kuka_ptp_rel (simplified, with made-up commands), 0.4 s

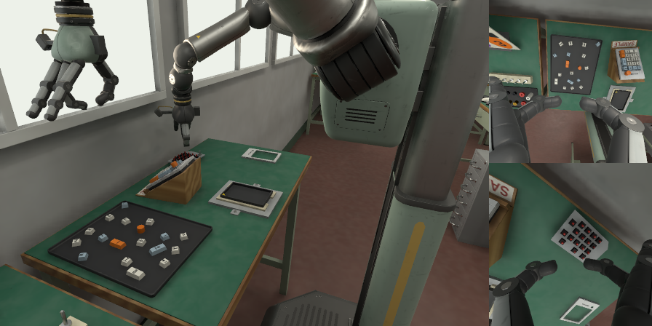R joints 108 7 -132 76 -58 22 -149, 627 -104 96, 5 -8 -100, 62 -78 9, 36, tips 0 -28 129, 23 103 129, 0 26 131, -23 103 129. L joints -37 141 42 94 -79 37 -139, 542 339 331, 0 0 -100, 0 -100 0, 25, tips 0 22 129, 23 -101 131, 0 -20 130, -23 -103 129. Torso joints 708. Base. Camera 51 759 479, 33 -85 -41, -93 -38 3

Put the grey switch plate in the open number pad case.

R: PTP_REL {A1 -1.84, A2 0.33, A3 -1.84, A4 -3.22, A5 1.45, A6 0.41, A7 -2.54}
R: GRIP(35.8)
L: PTP_REL {A1 0.03, A2 -0.04, A3 0.00, A4 0.05, A5 -0.01, A6 -0.02, A7 0.01}
L: GRIP(24.3)
